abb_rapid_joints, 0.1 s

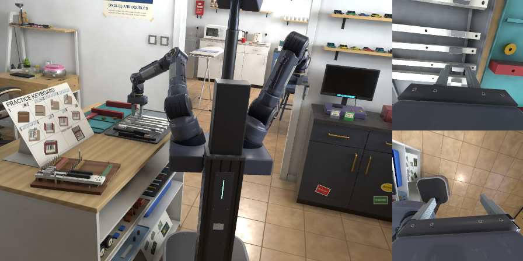R joints 32 -9 2 104 -18 75 -27, 286 -427 1108, 0 0 -100, 0 -100 0, 110. L joints -10 59 -67 79 42 60 107, 503 436 887, -1 0 -100, 32 95 0, 38. Torso joints 537. Base. Camera -1444 238 1544, 93 -8 -35, -6 -100 8
T_ROB_R: MoveAbsJ [31.9,-8.9,1.9,104.0,-17.5,75.3,-26.9], vmax, fine, tool0;
T_ROB_R: g_MoveTo 110.0;
T_ROB_L: MoveAbsJ [-9.8,59.2,-67.4,79.3,42.3,59.9,107.3], vmax, fine, tool0;
T_ROB_L: g_MoveTo 38.3;
Set_torso [536.7];
Set_base [0.0,0.0,0.0];

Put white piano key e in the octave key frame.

T_ROB_L: MoveAbsJ [-9.7,59.2,-67.5,79.2,42.3,60.0,107.3], vmax, fine, tool0;
T_ROB_L: g_MoveTo 0.3;
Set_base [-0.2,0.0,0.0];
